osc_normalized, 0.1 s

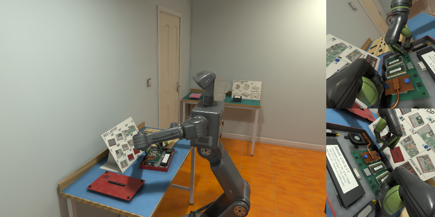R 396 -150 27, 2 1 -100, 80 60 2, 0, tips 21 44 80, 18 45 124, 6 44 74, -10 40 66, -22 39 60. L 465 -21 54, 3 -28 -96, -38 89 -27, 0, tips 21 -44 80, 17 -47 124, 6 -44 74, -10 -41 66, -22 -38 60. Base. Camera -201 1395 877, 34 -90 -29, -94 -35 0

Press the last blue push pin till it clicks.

[0.002, 0.001, -0.002, 0.000, 0.000, 0.000, 1.00, 0.000, 0.000, 0.000, 0.000, 0.008, 0.000, 0.000, 0.000, 0.000, 0.000, 0.000, 0.000, 0.000, 0.000, 0.000, 0.000, 0.000, 0.000, 0.000, 0.000, 0.000, 1.00, 0.000, 0.000, 0.000, 0.000, 0.000, 0.000, 0.000, 0.000, 0.000, 0.000, 0.000, 0.000, 0.000, 0.000, 0.000, 0.000, 0.000, 0.000]
